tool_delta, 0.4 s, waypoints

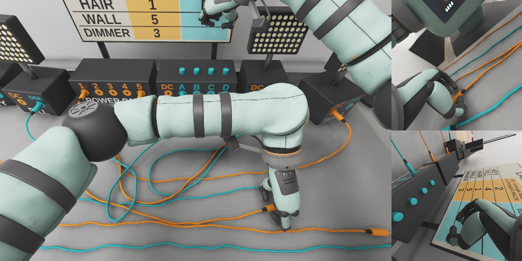R 57 217 499, 15 82 55, -96 -1 28, 8, tips 15 25 91, 15 54 91, 5 37 62. L 148 393 107, 0 100 0, -27 0 96, 10, tips 14 -23 90, 14 -56 92, 5 -36 62. Base. Head 0 34. Camera 1201, 0 79 61, 100 0 0

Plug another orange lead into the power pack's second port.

R500499500500500499499t500500500i500500500m500500500 L500500512500500501501t500500500i500500500m500500500 B500499500 E499499
